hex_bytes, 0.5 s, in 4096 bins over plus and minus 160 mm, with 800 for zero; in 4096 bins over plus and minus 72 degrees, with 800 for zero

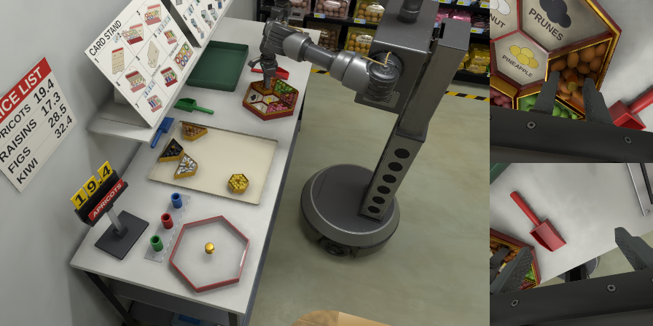R 164 983 1631, 0 100 0, 56 0 83, 110. L 98 1134 1408, -1 100 0, -22 0 98, 32. Base. Camera 1186, 0 78 63, 100 1 0

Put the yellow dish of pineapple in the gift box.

80080080080080080000095952C5E48057F78109E3800800800
